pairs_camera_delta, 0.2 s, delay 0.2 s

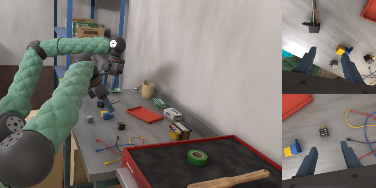R -133 53 1085, 39 78 48, 39 33 -86, 50. L -164 -40 1309, -23 97 9, 76 23 -61, 54. Camera 522, 11 -94 -31

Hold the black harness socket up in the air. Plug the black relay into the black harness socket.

R: position x=+7 y=+42 z=+37 rotation rx=+0.2 ry=+0.0 rz=-0.2 | L: position x=-23 y=+22 z=+56 rotation rx=-5.6 ry=-8.8 rz=+6.2
